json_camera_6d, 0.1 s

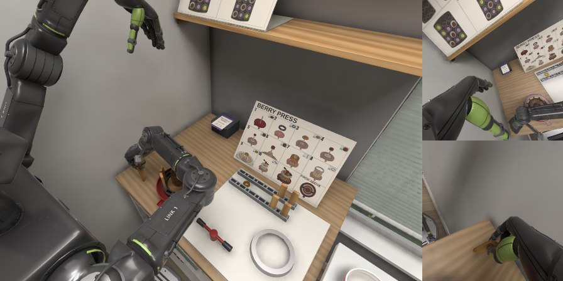R -313 117 906, 2 72 69, -98 -13 17, 0, tips 15 37 124, 17 57 125, 6 44 68, -10 40 61, -21 40 55. L -184 -268 596, -8 85 53, -50 42 -76, 96, tips 15 12 123, 21 -106 124, 4 -106 125, -13 -107 122, -28 -104 102. Base. Camera 1651, -2 -72 -69
{"right": {"position": [-0.313, 0.117, 0.906], "rotation": [-0.214, 0.678, -0.703, -0.977, -0.133, 0.169], "gripper": 0.000, "thumb": [0.015, 0.037, 0.124], "index": [0.017, 0.057, 0.125], "middle": [0.006, 0.044, 0.068], "ring": [-0.010, 0.040, 0.061], "little": [-0.021, 0.040, 0.055]}, "left": {"position": [-0.184, -0.268, 0.596], "rotation": [0.863, 0.324, -0.388, -0.499, 0.423, -0.756], "gripper": 0.096, "thumb": [0.015, 0.012, 0.123], "index": [0.021, -0.106, 0.124], "middle": [0.004, -0.106, 0.125], "ring": [-0.013, -0.107, 0.122], "little": [-0.028, -0.104, 0.102]}, "base": [0.000, 0.000, 0.000]}

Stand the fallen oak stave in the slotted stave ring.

{"right": {"position": [-0.313, 0.106, 0.894], "rotation": [-0.214, 0.678, -0.703, -0.977, -0.133, 0.168], "gripper": 0.000, "thumb": [0.017, 0.047, 0.121], "index": [0.018, 0.048, 0.122], "middle": [0.006, 0.044, 0.065], "ring": [-0.010, 0.041, 0.058], "little": [-0.021, 0.040, 0.053]}, "left": {"position": [-0.184, -0.268, 0.596], "rotation": [0.863, 0.324, -0.388, -0.499, 0.423, -0.756], "gripper": 0.096, "thumb": [0.015, 0.012, 0.123], "index": [0.021, -0.106, 0.124], "middle": [0.004, -0.106, 0.125], "ring": [-0.013, -0.107, 0.122], "little": [-0.028, -0.104, 0.102]}, "base": [0.000, 0.000, 0.000]}
